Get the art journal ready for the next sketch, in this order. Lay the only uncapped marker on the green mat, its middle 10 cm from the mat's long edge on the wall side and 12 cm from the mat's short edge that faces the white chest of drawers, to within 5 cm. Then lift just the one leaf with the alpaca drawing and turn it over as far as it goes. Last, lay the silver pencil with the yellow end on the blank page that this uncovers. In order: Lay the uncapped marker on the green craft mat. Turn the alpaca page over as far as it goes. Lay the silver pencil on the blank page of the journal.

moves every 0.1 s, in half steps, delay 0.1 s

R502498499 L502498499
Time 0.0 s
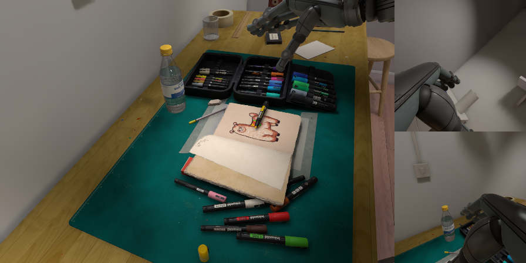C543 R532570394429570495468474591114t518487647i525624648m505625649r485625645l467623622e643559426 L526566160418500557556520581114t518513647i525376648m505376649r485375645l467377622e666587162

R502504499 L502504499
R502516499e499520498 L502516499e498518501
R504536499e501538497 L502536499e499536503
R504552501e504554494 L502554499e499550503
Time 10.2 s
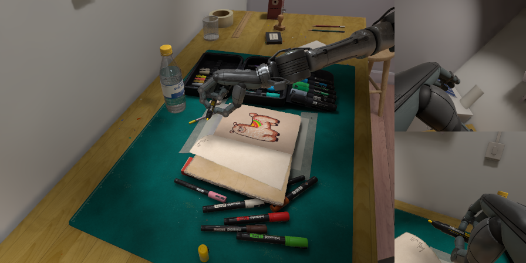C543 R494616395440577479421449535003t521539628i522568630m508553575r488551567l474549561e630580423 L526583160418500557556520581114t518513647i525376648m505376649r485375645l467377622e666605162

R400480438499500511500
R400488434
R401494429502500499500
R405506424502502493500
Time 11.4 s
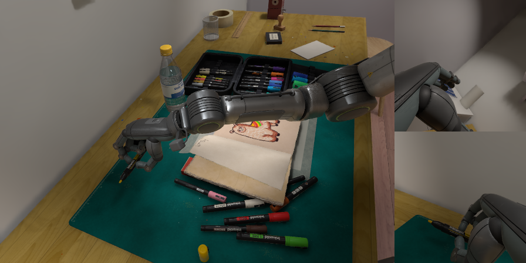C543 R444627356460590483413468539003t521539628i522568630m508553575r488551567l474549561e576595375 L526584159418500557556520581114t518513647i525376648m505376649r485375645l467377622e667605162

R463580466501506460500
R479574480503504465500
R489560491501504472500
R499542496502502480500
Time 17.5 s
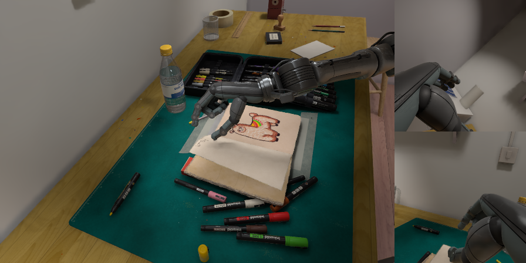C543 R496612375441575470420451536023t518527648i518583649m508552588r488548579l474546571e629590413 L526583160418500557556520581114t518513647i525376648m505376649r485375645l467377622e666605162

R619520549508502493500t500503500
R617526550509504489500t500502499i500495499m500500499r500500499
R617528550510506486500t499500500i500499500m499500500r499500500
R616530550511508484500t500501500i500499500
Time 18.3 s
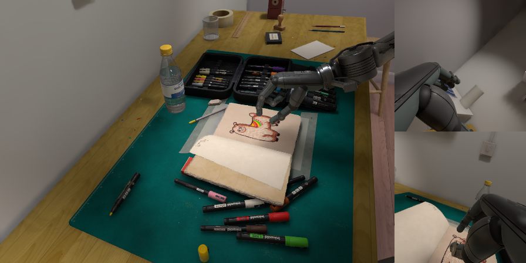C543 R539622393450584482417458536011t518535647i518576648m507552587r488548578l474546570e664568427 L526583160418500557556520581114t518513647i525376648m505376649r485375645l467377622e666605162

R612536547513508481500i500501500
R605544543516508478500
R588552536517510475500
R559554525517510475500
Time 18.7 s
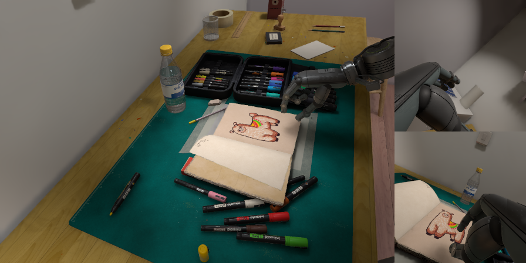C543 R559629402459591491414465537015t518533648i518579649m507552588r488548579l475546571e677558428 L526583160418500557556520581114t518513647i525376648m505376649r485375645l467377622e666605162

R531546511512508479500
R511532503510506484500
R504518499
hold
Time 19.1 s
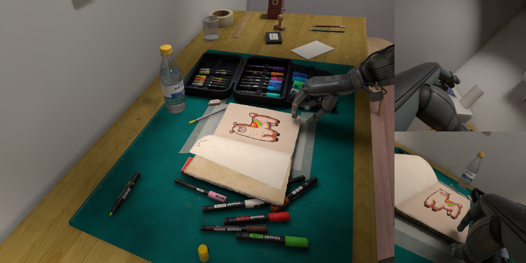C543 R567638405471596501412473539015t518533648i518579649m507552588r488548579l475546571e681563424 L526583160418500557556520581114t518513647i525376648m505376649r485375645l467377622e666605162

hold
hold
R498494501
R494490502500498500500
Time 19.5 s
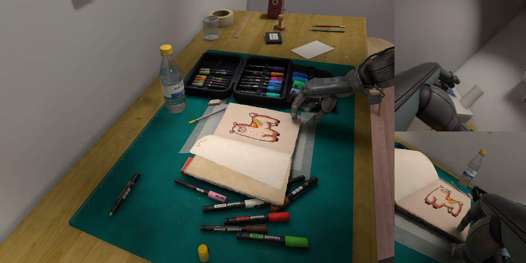C543 R567639405473596502412474540015t518533648i518579649m507552588r488548579l475546571e681564423 L526583160418500557556520581114t518513647i525376648m505376649r485375645l467377622e666605162

R484492508
R477494512
R478498511
R487498506501500504500
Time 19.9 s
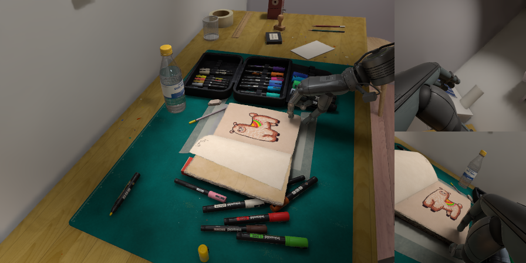C543 R564637407473596502411474539015t518533648i518579649m507552588r488548579l475546571e678563425 L526583160418500557556520581114t518513647i525376648m505376649r485375645l467377622e666605162

R498498501507500515500
R508494497513500527500
R511490496516500537500
R513486494517500539500t500501499
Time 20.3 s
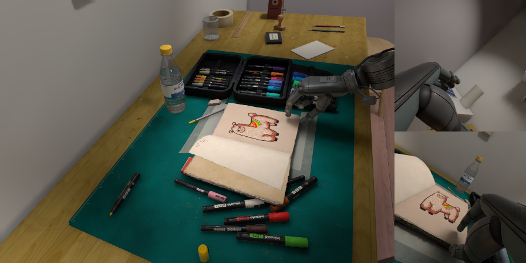C543 R563637408464593506415464537015t518532648i518579649m507552588r488548579l475546571e680565422 L526583160418500557556520581114t518513647i525376648m505376649r485375645l467377622e666605162

R511486494515500539500
R511486494514500537500
R511486494514500535500
R508488493515500533500
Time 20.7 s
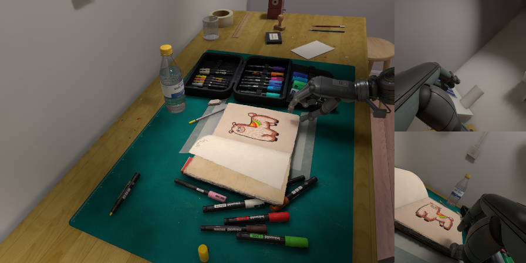C543 R564634407443581515426442533014t518533648i518579649m507552588r488548579l475546571e690572411 L526583159418500557556520581114t518513647i525376648m505376649r485375645l467377622e666605162

R508490493514500531500
R507492496513500534500
R507492496513500534500
R505494490512500530500
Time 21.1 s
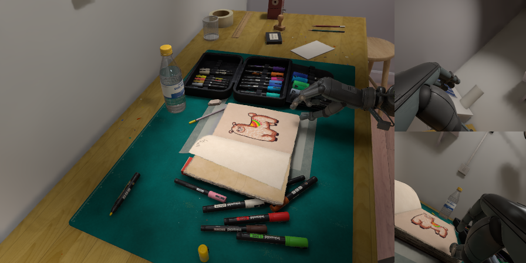C543 R564631407429567522439426527014t518533647i518579649m507552588r488548579l475546571e694577401 L526583159418500557556520581114t518513647i525376648m505376649r485375645l467377622e666605162

R496498482508500518500
R488502477
R480502477
R478502484
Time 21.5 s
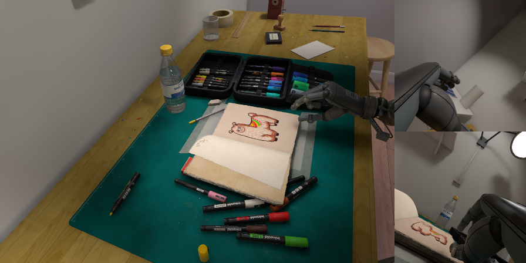C543 R563631404422557525447418523014t518533647i518579649m507552588r488548579l475546571e694583394 L526583159418500557556520581114t518513647i525376648m505376649r485375645l467377622e666605162

R475500494
R475500502
hold
R495500504
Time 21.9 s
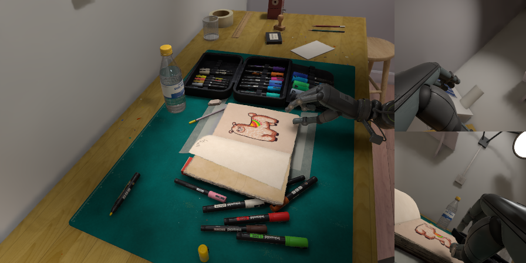C543 R558631402422557525447418523014t518533647i518579649m507552588r488548579l475546571e691586393 L526583159418500557556520581114t518513647i525376648m505376649r485375645l467377622e666605162

hold
hold
R505498503497500492500
R510500505492500484500
R515500508488500477500
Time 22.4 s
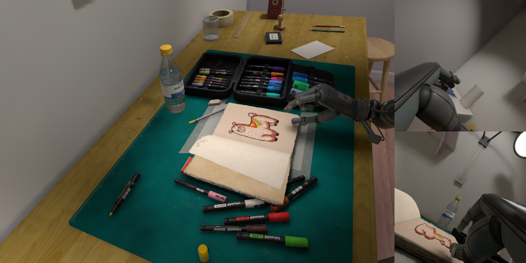C543 R558631403423558525446419524014t518533647i518579649m507552588r488548579l475546571e690586394 L526583159418500557556520581114t518513647i525376648m505376649r485375645l467377622e666605162

R518500509486500471500
R518498509486500469500
R518500509487500466500
R518500509487500466500
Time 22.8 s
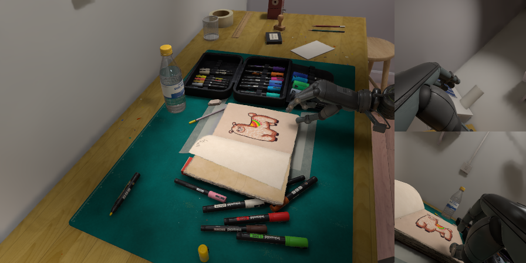C543 R561632404434572520434431530014t518533647i518579649m507552588r488548579l475546571e691579402 L526583159418500557556520581114t518513647i525376648m505376649r485375645l467377622e666605162

R518502509484500465500
R518506509484500463500
R511516509483500461500
R504522507484500463500
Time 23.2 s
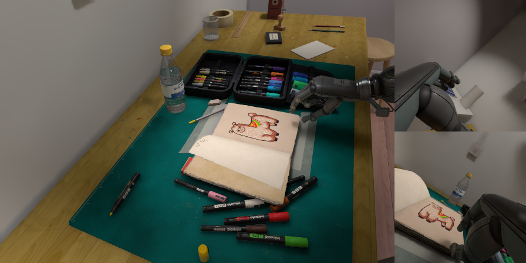C543 R565633405450586512421450535014t518533647i518579649m507552588r488548579l475546571e689570413 L526583160418500557556520581114t518513647i525376648m505376649r485375645l467377622e666605162

R497524505486498469500
R497522503490498476500
R497516503494500483500
hold
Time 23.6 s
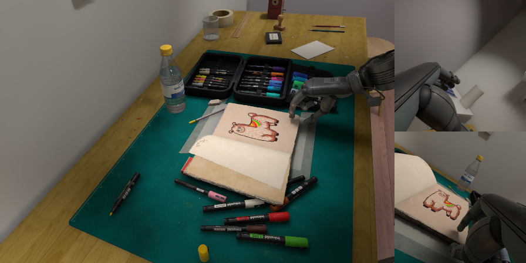C543 R566638406468595504413469538014t518533647i518579649m507552588r488548579l475546571e682565422 L526583160418500557556520581114t518513647i525376648m505376649r485375645l467377622e666605162

R500502500499500496500
hold
hold
R499498503
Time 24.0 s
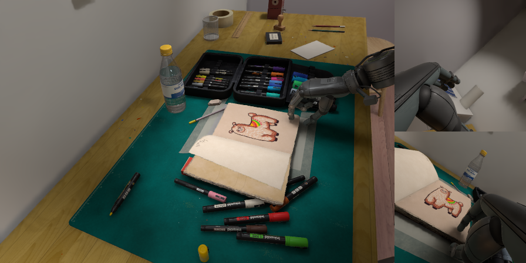C543 R565639406472596503412473538015t518533647i518579649m507552588r488548579l475546571e679565423 L526583160418500557556520581114t518513647i525376648m505376649r485375645l467377622e666605162

R497494503500498500500
R487492506
R480492509
R480496509
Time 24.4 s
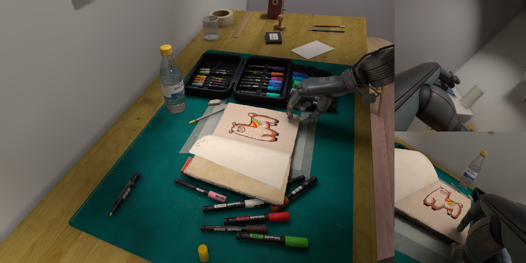C543 R564638407472596502411473538014t518533647i518579649m507552588r488548579l475546571e678564424 L526583160418500557556520581114t518513647i525376648m505376649r485375645l467377622e666605162

R489498506501500502500
R498498501505500515500t500501500
R506494498511500528500
R511492496514502537500
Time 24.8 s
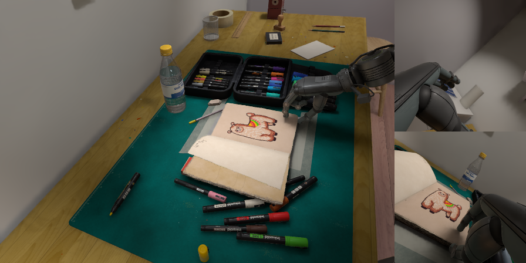C543 R561638408468595504413469537015t518532648i518579649m507552588r488548579l475546571e677564425 L525583160418500557556520581114t518513647i525376648m505376649r485375645l467377622e666605162

R513486494517500539500
R513486494516500537500t500501500
R511486494516500535500t500501501
R509486495513500534500
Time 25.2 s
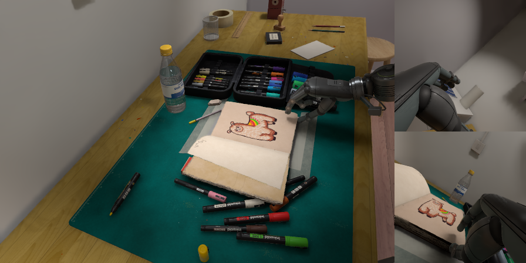C543 R562635408448584513422447533015t518532648i518579649m507552588r488548579l475546571e686571414 L526583159418500557556520581114t518513647i525376648m505376649r485375645l467377622e666605162

R509488495513500532500
R509490495513500532500t500502500
R507492496513500534500
R507492496514500535500t500502499
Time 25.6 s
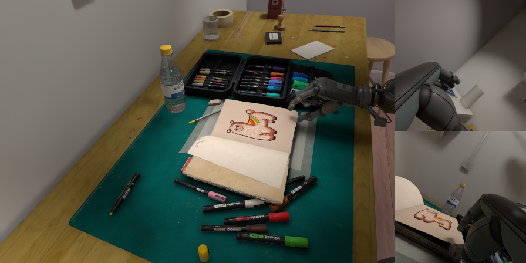C543 R563633407433571520434430528015t518532649i518579649m507552588r488548579l475546571e692576405 L526583160418500557556520581114t518513647i525376648m505376649r485375645l467377622e666605162

R504494492513500532500
R497496484509498522500
R488500477
R482502477
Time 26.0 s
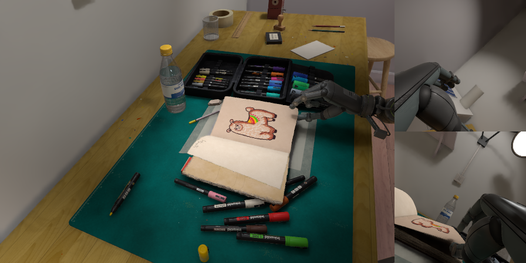C543 R563631406421557524447418522013t518534648i518579649m507552588r488548579l475546571e693582397 L526583160418500557556520581114t518513647i525376648m505376649r485375645l467377622e666605162

R479502482t500499500
R476500491
R475500500
R482500504
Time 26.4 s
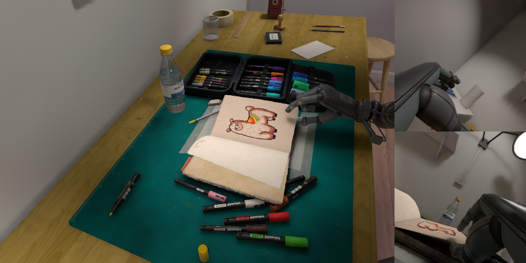C543 R558632403421556524448418522014t518533648i518579649m507552588r488548579l475546571e690586394 L526583159418500557556520581114t518513647i525376648m505376649r485375645l467377622e666605162

hold
hold
hold
R500482500508494493500
R497462499517486488500
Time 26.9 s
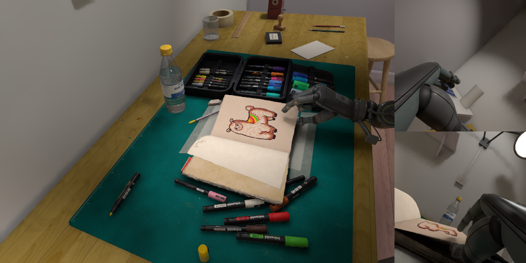C543 R557632403421557524448418522014t518533648i518579649m507552588r488548579l475546571e688587395 L526583160418500557556520581114t518513647i525376648m505376649r485375645l467377622e666605162

R494440496524480484500
R494426489526476483500
R491418480528476482500
R487416468529476484500
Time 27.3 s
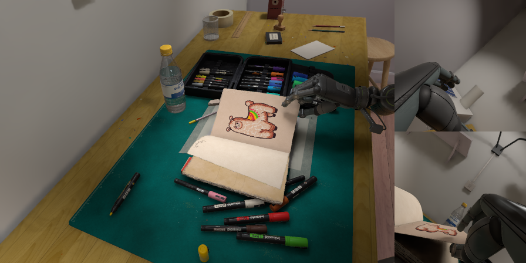C543 R556624402424561523439421506014t518533648i518579649m507552588r488548579l475546571e689578405 L526583160418500557556520581114t518513647i525376648m505376649r485375645l467377622e666605162

R481422454527476485500
R477430442527478487500
R476442434525478487500
R475454430526478489500
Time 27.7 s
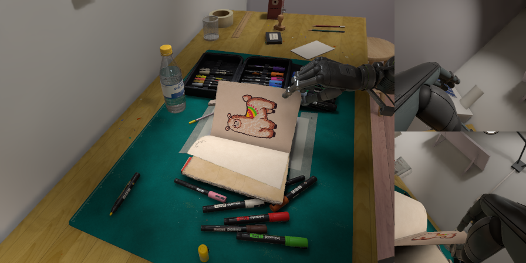C543 R553610395427564523432429484014t518533648i518579649m507552588r488548579l475546571e685568418 L526583160418500557556520581114t518513647i525376648m505376649r485375645l467377622e666605162

R475466430524480490500
R475474430522480491500
R476480432520480491500
R477488432520480491500
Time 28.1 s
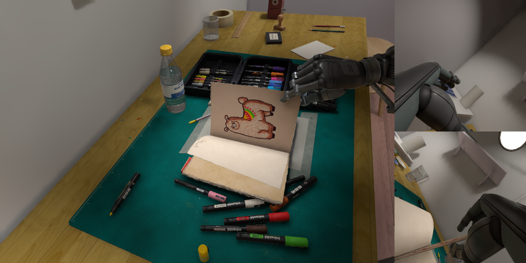C543 R548603383429566524430437465014t518533648i518579649m507552588r488548579l475546571e679571419 L526583160418500557556520581114t518513647i525376648m505376649r485375645l467377622e666605162

R477494432521480493500
R477500430521480493500
R477508430521480493500
R477514430522480491500
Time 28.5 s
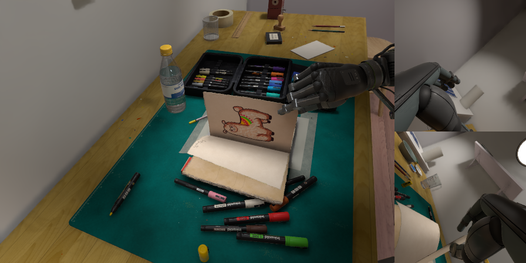C543 R543602370429566525433446449014t518533648i518579649m507552588r488548579l475546571e673581413 L526583160418500557556520581114t518513647i525376648m505376649r485375645l467377622e666605162

R477522432522478491500
R479526435525474492500
R485526448527472491500
R491522461525474492500
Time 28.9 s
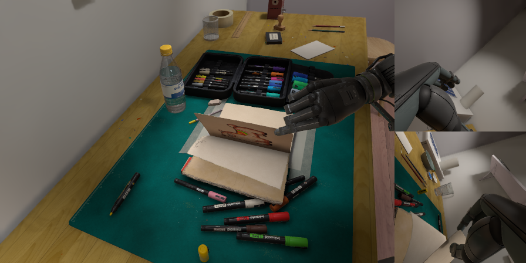C543 R539605358429566525438458434014t518533648i518579649m507552588r488548579l475546571e667594400 L526584159418500557556520581114t518513647i525376648m505376649r485375645l467377622e666605162

R497514478517482494500
hold
hold
hold
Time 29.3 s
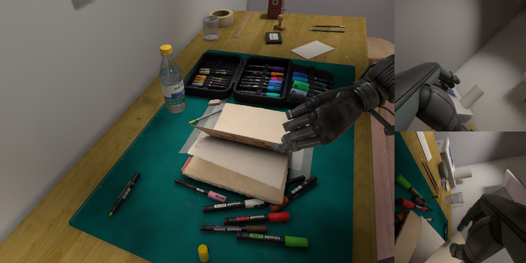C543 R537608352428565525445469422014t518533648i518579649m507552588r488548579l475546571e663598397 L526583159418500557556520581114t518513647i525376648m505376649r485375645l467377622e666605162

hold
hold
hold
R501502504
hold
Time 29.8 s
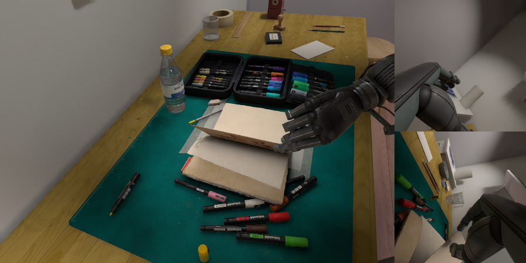C543 R537608353428565524445469422014t518533648i518579649m507552588r488548579l475546571e663597397 L526583159418500557556520581114t518513647i525376648m505376649r485375645l467377622e666605162

hold
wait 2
Rt500495501i499507502
Rt500483503i499519503
Rt500467502i499532502
